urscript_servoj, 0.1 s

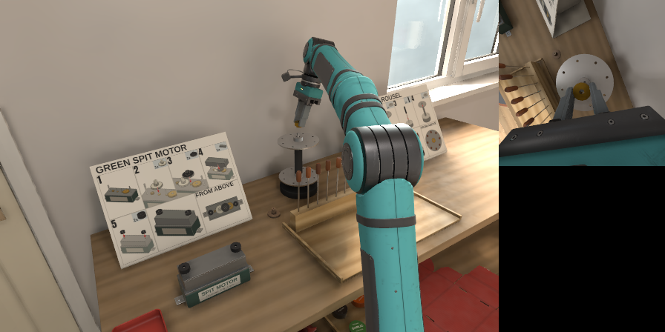R joints 19 21 62 17 101 77, 819 -192 267, 1 31 -95, 100 -6 -1, 29. Base. Camera -115 295 651, 85 -27 -46, -34 -94 -8
servoj([0.3321, 0.3671, 1.0908, 0.3047, 1.7656, 1.3459])
rq_move(188)
set_base([0.000, 0.000, 0.0000])

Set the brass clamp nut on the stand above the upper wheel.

servoj([0.3281, 0.3645, 1.1073, 0.3100, 1.7465, 1.3408])
rq_move(255)
set_base([0.000, 0.000, 0.0002])
